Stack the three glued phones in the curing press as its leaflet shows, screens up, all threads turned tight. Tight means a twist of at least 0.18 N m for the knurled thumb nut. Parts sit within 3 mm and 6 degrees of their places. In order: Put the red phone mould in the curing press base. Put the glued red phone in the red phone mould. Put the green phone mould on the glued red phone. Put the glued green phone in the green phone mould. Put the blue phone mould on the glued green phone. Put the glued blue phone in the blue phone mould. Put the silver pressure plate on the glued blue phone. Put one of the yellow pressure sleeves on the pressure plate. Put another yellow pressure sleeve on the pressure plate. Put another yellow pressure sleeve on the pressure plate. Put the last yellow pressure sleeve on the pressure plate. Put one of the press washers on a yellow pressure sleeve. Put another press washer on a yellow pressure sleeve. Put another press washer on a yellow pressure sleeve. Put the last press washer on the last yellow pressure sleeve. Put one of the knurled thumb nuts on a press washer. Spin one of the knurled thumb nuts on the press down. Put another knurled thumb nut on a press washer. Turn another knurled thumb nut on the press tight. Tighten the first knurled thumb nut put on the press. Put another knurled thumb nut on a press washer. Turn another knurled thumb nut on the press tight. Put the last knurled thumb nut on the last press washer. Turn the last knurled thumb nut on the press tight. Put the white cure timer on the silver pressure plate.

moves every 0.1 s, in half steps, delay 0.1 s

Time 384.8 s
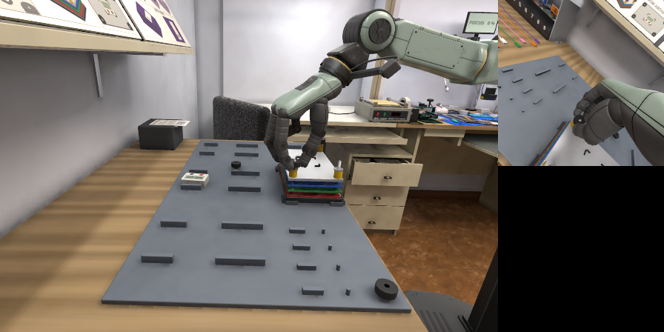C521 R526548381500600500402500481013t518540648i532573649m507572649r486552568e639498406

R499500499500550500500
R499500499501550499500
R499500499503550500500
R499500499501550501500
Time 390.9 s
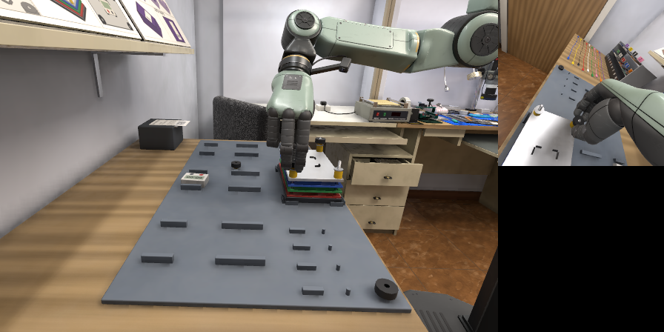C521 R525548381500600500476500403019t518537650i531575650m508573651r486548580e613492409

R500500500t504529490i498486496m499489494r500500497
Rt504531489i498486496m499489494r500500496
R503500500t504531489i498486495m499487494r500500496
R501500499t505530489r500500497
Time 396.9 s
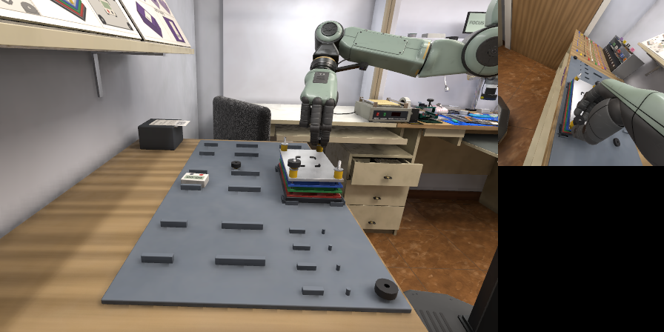C521 R547548423500600501467501406019t519538649i531575650m508575650r487549580e630496418

Rt504534485i497485494m499485493r500500496
R499500499500502500500t505535484i498483494m499485493r500500496
R500500497500516500500t505535484i497481493m499484493r500500497
R500500497500532500500r500500497
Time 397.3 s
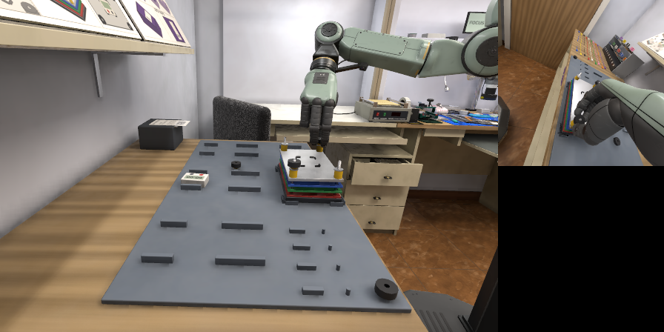C521 R547548424500600501465501406014t519541648i531575649m508573648r487549575e630496418

R500500497500556500500r500501497
R500500497501576501500r500501497
R500500497501582501500r500501497
R499500499501578501500
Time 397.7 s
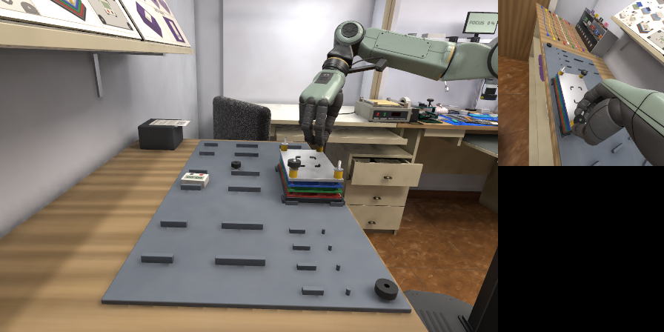C521 R548548423501600501427501432014t520541648i530575649m507573648r487550571e641498413

R499500499500570503500r500501497
R499500499500564503500
R499500499501560501500
R499500499501558501500
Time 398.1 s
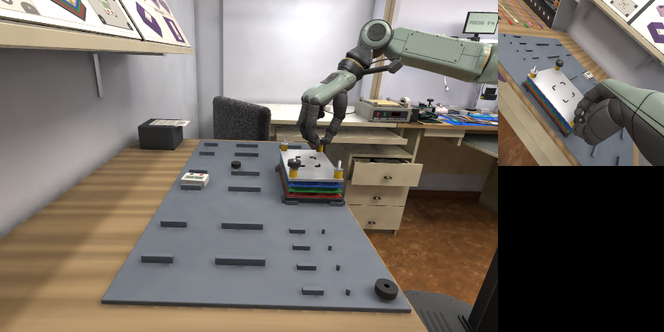C521 R548548423501600500403501477014t520541648i530575649m507572648r486551568e655499406

R497500500501554501500t503534485r500501499
R497500500500550500500
R497500500500550500500
R497500500501550501500
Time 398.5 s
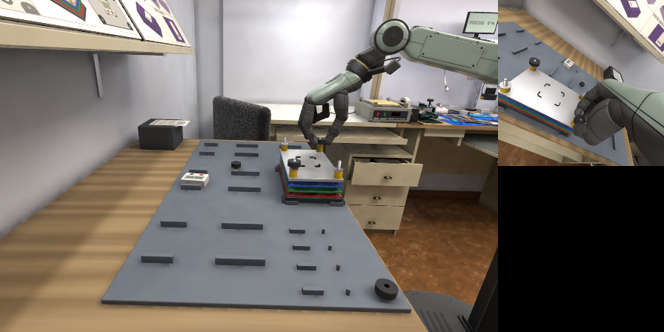C521 R548548423501600500401501513014t519541648i530575649m507572648r486551567e662498406

R497500500501550501500
R497500500500552500500
R497500500501554499500
R497500500501556499500
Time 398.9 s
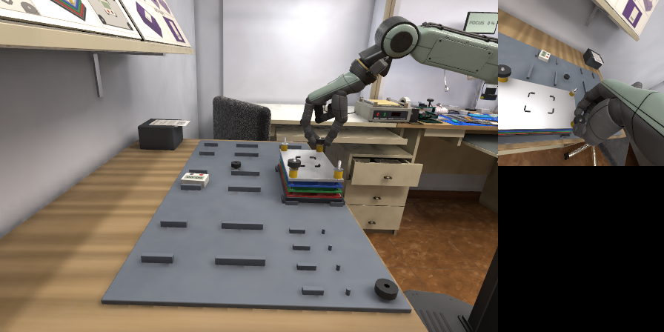C521 R548548422500600500416500554014t519541648i530575649m507573648r486552567e662498408

R499500501500560500500
R499500501500568500500
R499500501500574497500
R499500501500578497500
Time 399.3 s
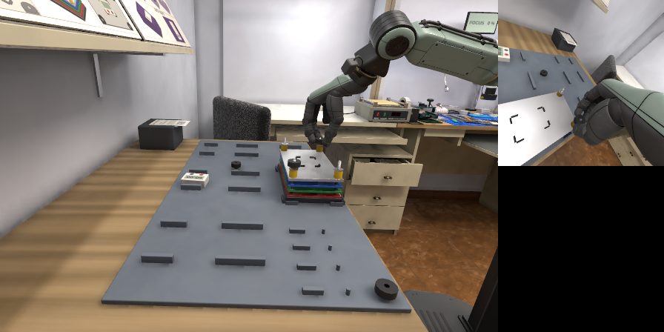C521 R548548422499600500450500587014t518541648i530575649m507573648r486552567e654499408

R499500501500580497500t503529488i498484495m500487495
R499498501500556497500t501513496i499493498m500495498
R500498503500522497500t501500500i500501500m500499500
Rt501500500m500500499
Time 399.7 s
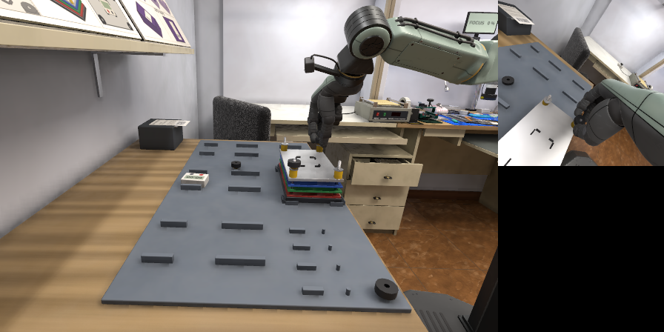C521 R547548422499600500495500600016t517539648i530575649m507574649r486552567e639498406

Rt502501500i500501500
Rt501501499i500501500m500501499
Rt501500499i500503500m500503500
Rt501499499i500504500m500503500
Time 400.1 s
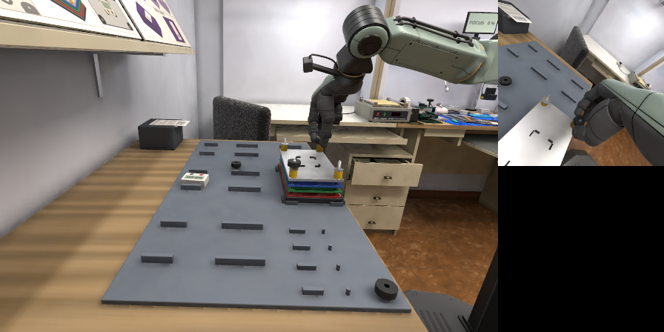C521 R547548423500600500495500600020t518537648i530577649m507574648r486552567e638498406

R500500500i500502500
Ri500499500m500500501
R500498500m500499500
Ri500497500
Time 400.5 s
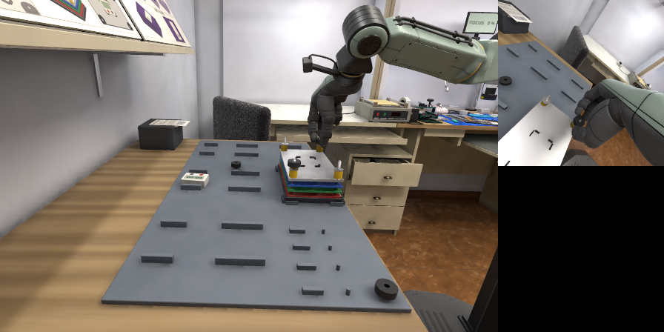C521 R547548423500600500495500600023t519536647i530578649m507577649r486552567e638498406

R500502500
hold
hold
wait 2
R500500500500486500500
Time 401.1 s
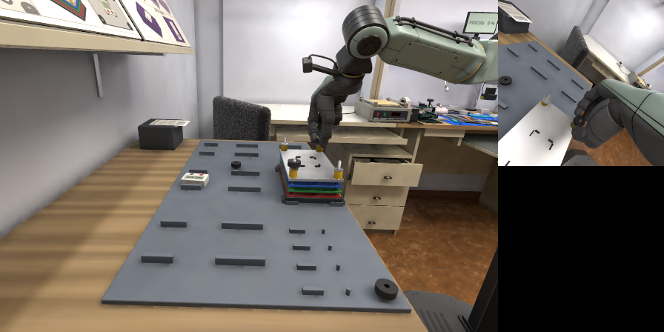C521 R547548423500600500495500600022t519536647i530576649m507576648r486552567e638498406

R500500500500466500500
R503500500500444500500
R503500500500428500500
R501500501500426500500t500498501i500501500m500501501r500499503
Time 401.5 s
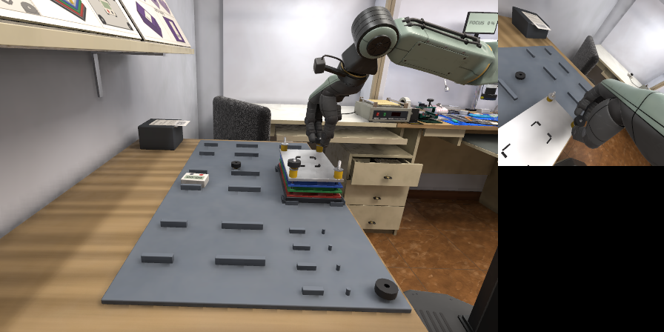C521 R547548422501600500471501596021t519536647i530576649m507576648r486552567e645499407

R501498501499432501500
R500500500499438501500r500499503
R500500500500442503500i500501500m501501500r500498505
R501500501500444503500r500498505
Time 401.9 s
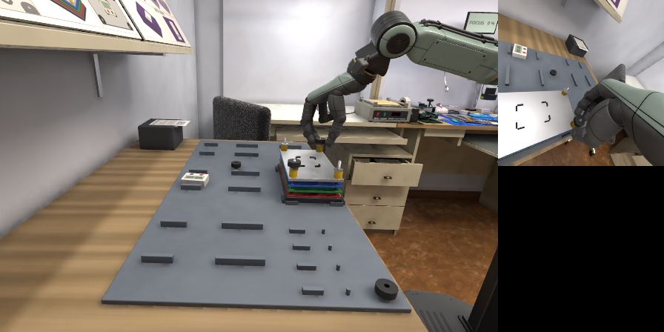C521 R548548422502600500427501568024t519534648i530577649m507577649r487551570e657499408

R500500503499448501500i500501500m501502500r500499506
R500500503499450501500r500500505
R499500501500450500500i500501500r500500504
R500500500500450500500t501499500
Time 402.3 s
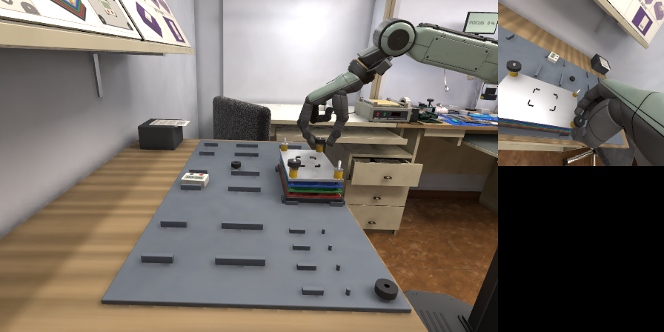C521 R548548423501600500406501533026t519534648i531578649m508579649r487549577e662498407

R500500500499450501500
R500500500499450501500
R500500500500448500500
R500500503500442500500
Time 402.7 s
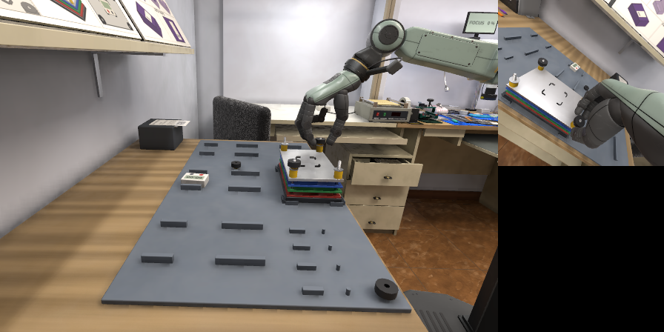C521 R547548423500600500400500495027t519533648i531579649m508579649r487549579e660498406

R499500501500440500500
R500500500500438497500
R499500501500430497500
R500500503500424500500
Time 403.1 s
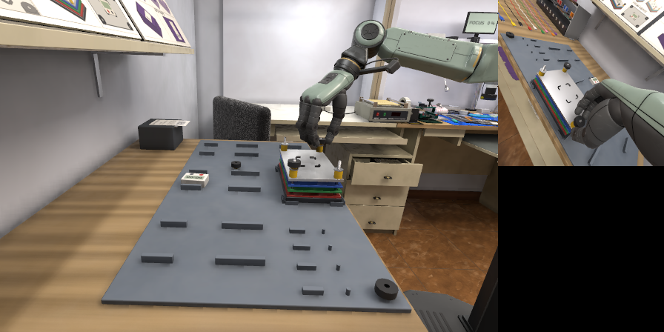C521 R547548423500600501413500451027t520533648i531579649m508579649r487549579e650499408

R499500501499416499500
R499500501500412497500i500501500
R499498501500440497500t500504500i500498500m500496500
R500498500500476497500t500507500i500494500m500493500
